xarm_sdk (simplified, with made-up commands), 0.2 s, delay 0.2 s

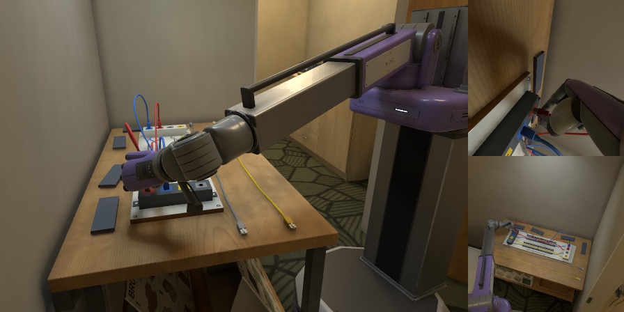R 855 56 55, -24 -85 -47, 97 -23 -7, 0, tips 15 39 122, 16 61 122, 7 32 69, -8 29 63, -17 31 56. Base. Camera 936 709 349, -38 -86 -35, -91 41 0
arm.set_servo_cartesian([855.0, 56.4, 54.9, -171.8, 61.4, 83.7])
arm.set_gripper_position(0)
arm.move_thumb(15.0, 39.3, 121.7)
arm.move_index(16.0, 60.6, 121.9)
arm.move_middle(7.2, 32.4, 69.3)
arm.move_ring(-7.8, 28.8, 63.1)
arm.move_little(-17.3, 31.1, 55.8)
base.move(0.0, 0.0, 0.0)

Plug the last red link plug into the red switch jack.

arm.set_servo_cartesian([854.6, 54.0, 53.0, -171.9, 61.4, 83.6])
arm.move_thumb(21.3, 59.4, 112.6)
arm.move_index(19.0, 42.6, 116.0)
arm.move_middle(7.2, 32.4, 69.2)
arm.move_ring(-8.1, 28.4, 61.8)
arm.move_little(-17.0, 31.5, 55.9)
